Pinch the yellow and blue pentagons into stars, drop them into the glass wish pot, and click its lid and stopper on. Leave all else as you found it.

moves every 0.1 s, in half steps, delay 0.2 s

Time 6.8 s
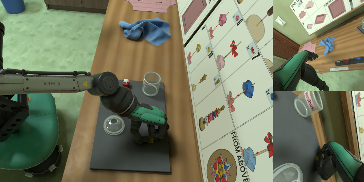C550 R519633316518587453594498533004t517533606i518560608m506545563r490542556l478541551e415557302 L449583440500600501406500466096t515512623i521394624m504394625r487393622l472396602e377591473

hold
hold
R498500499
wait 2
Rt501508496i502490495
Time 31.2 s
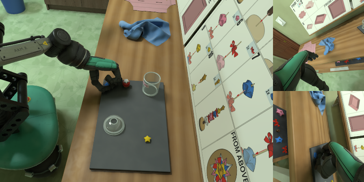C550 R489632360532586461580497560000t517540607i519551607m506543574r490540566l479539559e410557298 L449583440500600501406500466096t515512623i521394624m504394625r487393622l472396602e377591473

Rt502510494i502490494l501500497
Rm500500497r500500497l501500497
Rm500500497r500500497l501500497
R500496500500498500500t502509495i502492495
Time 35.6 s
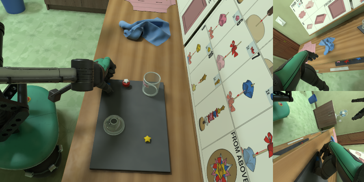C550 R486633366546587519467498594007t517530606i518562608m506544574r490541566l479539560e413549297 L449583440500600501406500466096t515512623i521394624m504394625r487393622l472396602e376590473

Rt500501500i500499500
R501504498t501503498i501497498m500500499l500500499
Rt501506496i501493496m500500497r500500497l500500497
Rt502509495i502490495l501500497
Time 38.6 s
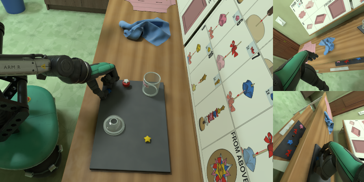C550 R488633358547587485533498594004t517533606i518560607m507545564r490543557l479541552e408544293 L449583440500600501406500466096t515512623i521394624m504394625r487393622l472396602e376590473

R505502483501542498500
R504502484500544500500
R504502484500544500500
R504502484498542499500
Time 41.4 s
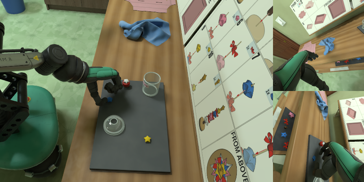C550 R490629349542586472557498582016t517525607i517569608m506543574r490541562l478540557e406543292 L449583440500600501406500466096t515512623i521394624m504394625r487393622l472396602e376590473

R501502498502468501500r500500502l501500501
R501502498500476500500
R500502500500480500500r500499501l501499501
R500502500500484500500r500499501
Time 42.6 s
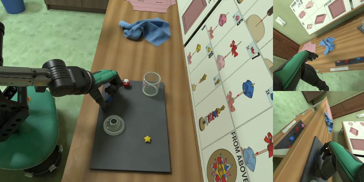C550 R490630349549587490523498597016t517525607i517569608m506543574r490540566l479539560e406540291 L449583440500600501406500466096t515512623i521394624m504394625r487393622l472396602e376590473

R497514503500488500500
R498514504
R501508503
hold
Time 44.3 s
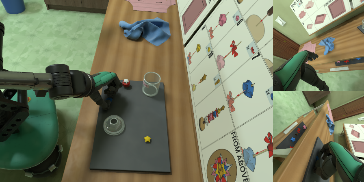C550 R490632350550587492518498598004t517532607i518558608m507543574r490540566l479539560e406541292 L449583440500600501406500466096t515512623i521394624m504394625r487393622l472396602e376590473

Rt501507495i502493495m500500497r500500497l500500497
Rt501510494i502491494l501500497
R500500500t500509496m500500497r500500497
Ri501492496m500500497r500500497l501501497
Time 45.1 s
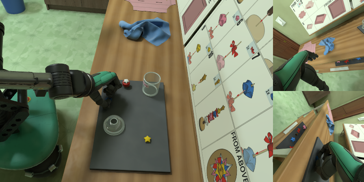C550 R490632349550586492518498598000t517534606i519556607m507544569r490540561l479540555e406541292 L449583440500600501406500466096t515512623i521394624m504394625r487393622l472396602e376590473

Rt502509495i502492496m500500497r500501498l500500498
Rl500501498
Rm500501498r499501499
Rt501507496i500493496
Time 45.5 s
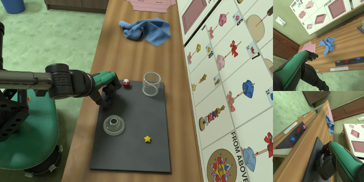C550 R490632349550586492518498598000t517534606i519555607m507544565r491540558l479540553e406541292 L449583440500600501406500466096t515512623i521394624m504394625r487393622l472396602e376590473

Rt500502499i499497499m500500501r500499500l500500501
R500502500t500499500i499500500l500499501
R500500500t500498500i500502500
R500498500500498500500t500497500i500503500
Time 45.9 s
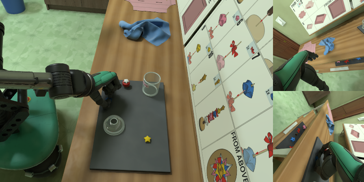C550 R490632349550586492518498598001t518534606i519555607m507544563r490541557l479541552e406541292 L449583440500600501406500466096t515512623i521394624m504394625r487393622l472396602e376590473

R500492500500490500500t500497500i500504500
R500486500500478500500t500495500i500507500m500499502r500500502l501500502
R500486500500464500500t499493500i498510500m500499505r500500503l500500502
R499488502502452501500t499495500m500500506r500499504l500499505e512510507
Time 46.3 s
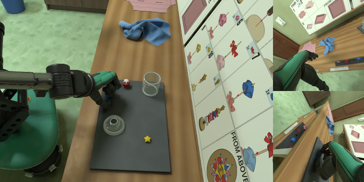C550 R490632349550587494515498599005t518531606i519558607m507544565r490540558l478540552e406541292 L449583440500600501406500466096t515512623i521394624m504394625r487393622l472396602e376590473

R500492500502446501500t500498500m500500506r500501505
R502494501500444500500m500501504l501500504
R498498499500444500500m500500503r500501503l501500502
R498498499500444500500r500500502l500500502
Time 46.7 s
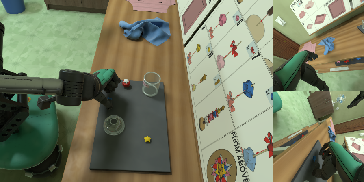C550 R490629350549586510484498599015t517525606i517568607m507543571r491539562l478539557e408543293 L449583440500600501406500466096t515512623i521394624m504394625r487393622l472396602e377591473

R500500500499446502500l500500501
R500502500499446502500
R500502500499446502500
R499502502497446501500
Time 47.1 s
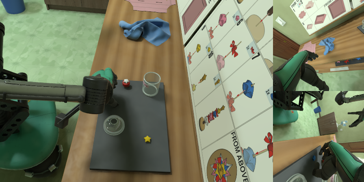C550 R489629351541586529446498584015t517525606i517568607m507543574r491540565l479539559e414550298 L449583440500600501406500466096t515512623i521394624m504394625r487393622l472396602e377591473

R499504502497454501500
R500504500497462501500
R500504500498474499500
R500504500498484499500
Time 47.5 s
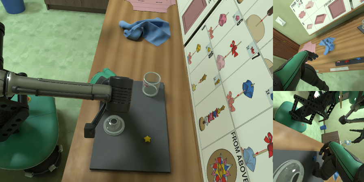C550 R489629351528586542419497558015t517525606i517568607m507543574r491540565l479539559e422557308 L449583440500600501406500466096t515512623i521394624m504394625r487393622l472396602e377591473

hold
R500502500
hold
R500500500500500500500
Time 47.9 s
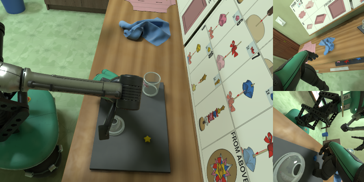C550 R488630352522586545412498547015t517525606i517568607m507543574r491540565l479539559e425558312 L449583440500600501406500466096t515512623i521394624m504394625r487393622l472396602e377591473

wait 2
R499508497500496500500
R499514497499492502500
R500514500
R500508500500498500500
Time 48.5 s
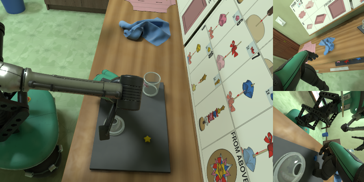C550 R488631351521586546411498546015t517525606i517568607m507543574r491540565l479539559e426558313 L449583440500600501406500466096t515512623i521394624m504394625r487393622l472396602e377591473

hold
hold
hold
hold
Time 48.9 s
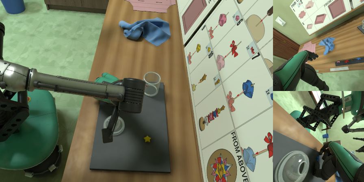C550 R488633351520587546410498543015t517526606i517568607m507543574r491540565l479539559e427560315 L449583440500600501406500466096t515512623i521394624m504394625r487393622l472396602e377591473

R499498502t500505500i500495500
R498496504
Rt501504500
Rt501502500i501495500
R498498499
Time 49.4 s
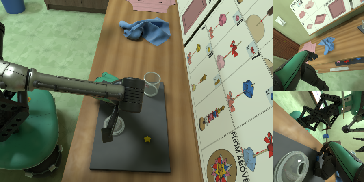C550 R488632351520587546410498543010t517529606i518565607m507543574r491540565l479539559e427559315 L449583440500600501406500466096t515512623i521394624m504394625r487393622l472396602e377591473

Rt500502500i501495500
Rt500503500i500495500
Rt500503500
Rt500500499i500499499
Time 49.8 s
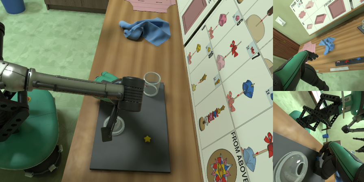C550 R488632351520587546410498543005t518531606i519560608m507543574r491540565l479539559e426559314 L449583440500600501406500466096t515512623i521394624m504394625r487393622l472396602e377591473

Rt500503498i501496498m500500499r499500499l500500499
Rt501507496i502493496m500500497r500500497l501500497
Rt501508496i502492496
Rt501509496i501491495m500500497r500500497
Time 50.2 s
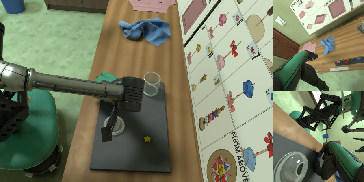C550 R488632351520587546410498543004t517532606i518558608m507543574r490540565l479539559e426559314 L449583440500600501406500466096t515512623i521394624m504394625r487393622l472396602e377591473

Rt501509496i501491495m500500497r500500497l500500498
Rm500500497l500500498
Rt501508497i501492497m500500497r500500497l500500498
Rm500500497r500500497l501501498
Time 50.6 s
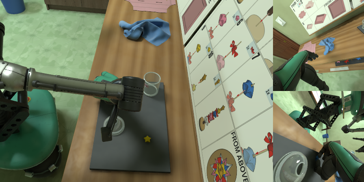C550 R488632351520587546410498543001t517534606i519556607m507543570r490540562l479539556e426559314 L449583440500600501406500466096t515512623i521394624m504394625r487393622l472396602e377591473

R500502500
Rt501506497i501494497m500500498r500501499l500500499
Rt500502499i500498499m500500501r500500501l500500501
R500500500t500499500i500501500l500499501
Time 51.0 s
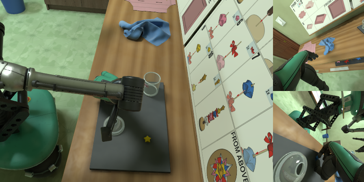C550 R488632351520587546410498543000t517534606i519556608m507543566r491540558l479540553e426559314 L449583440500600501406500466096t515512623i521394624m504394625r487393622l472396602e377591473

Rt500498500i500502500
R500498500500502500500t500497500i500503500
R500494500497510501500t500497500e497488488
R500488500494518504500t500494501i499507500m500500502r500500502l500500502
R498488499489532506500t500493501i499510500m500500505r499500503l500500503
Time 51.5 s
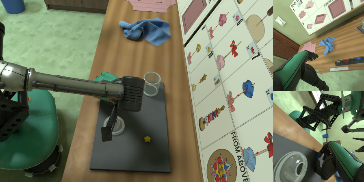C550 R488632351520587546410498544003t517532606i519558607m507543567r491540559l479539554e426559314 L449583440500600501406500466096t515512623i521394624m504394625r487393622l472396602e377591473

R498490499485544509500t500495500m499500505r499500504l500500503
R498492499486548512500i499505500m499500504r500501503l500500503
R498494499487548514500m500500503r500501503
R498496499487548514500r500500502
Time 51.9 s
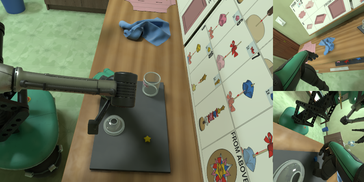C550 R488630351525591534422498562015t517525607i518567607m507543571r490540562l479539557e422555308 L449583440500600501406500466096t515512623i521394624m504394625r487393622l472396602e377591473

R498496499489550515500r500500502l500500501
R498496499491550516500
R499496497493548517500
R499498497495548517500
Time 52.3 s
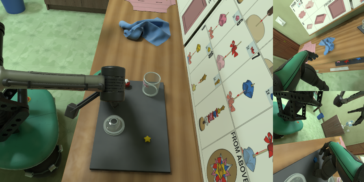C550 R488629350523596516449498586016t517525606i517569608m507543574r490540565l478539559e418552302 L449583440500600501406500466096t515512623i521394624m504394625r487393622l472396602e377591473

R497498497494548519500
R498498499497548518500
R499498497499550519500
R499498497500550520500
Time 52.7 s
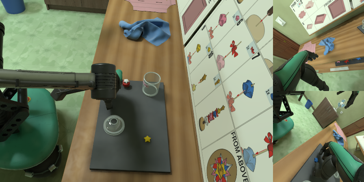C550 R487629349514599505483498598016t517525606i517569608m507543574r490540566l478539559e415549299 L449583440500600501406500466096t515512623i521394624m504394625r487393622l472396602e377591473

R497498497503548519500
R497500497506548518500
R498500499506548518500
R499500497506548518500
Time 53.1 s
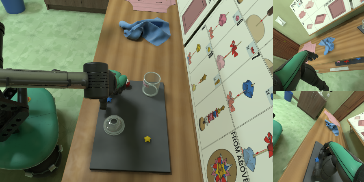C550 R486629348501600502519498598016t517525606i517569608m507543574r490540566l478539559e413547297 L449583440500600501406500466096t515512623i521394624m504394625r487393622l472396602e377591473

R496500498508548516500
R497500497510542513500
R498500499509532510500
R499502497506522507500
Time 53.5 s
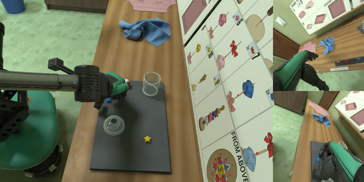C550 R485629348490599509552498585016t517525606i517569608m507543574r490540566l478539559e411545295 L449583440500600501406500466096t515512623i521394624m504394625r487393622l472396602e377591473

R498502499503514503500
R500502500501508503500
hold
hold
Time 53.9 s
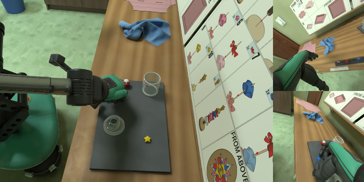C550 R485629348486598515567498574016t517525606i517569608m507543574r490540566l478539559e409543293 L449583440500600501406500466096t515512623i521394624m504394625r487393622l472396602e377591473

hold
R502506505488502486500
R505514509478506475500
R505516509479506478500
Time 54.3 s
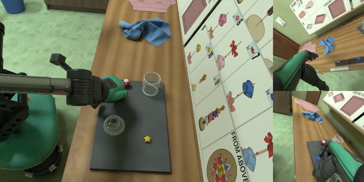C550 R485630348487598515568498573016t517525606i517569608m507543574r490540566l478539559e409543294 L449583440500600501406500466096t515512623i521394624m504394625r487393622l472396602e377591473

R506514507485504483500
R502512505
R501508503
hold
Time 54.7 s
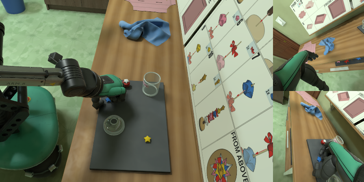C550 R487633349501600502570498571016t517525606i517569608m507543574r490540566l478539559e409542293 L449583440500600501406500466096t515512623i521394624m504394625r487393622l472396602e377591473

hold
Rt500505500i500495500
R498502499
R498500499
Ri500495500
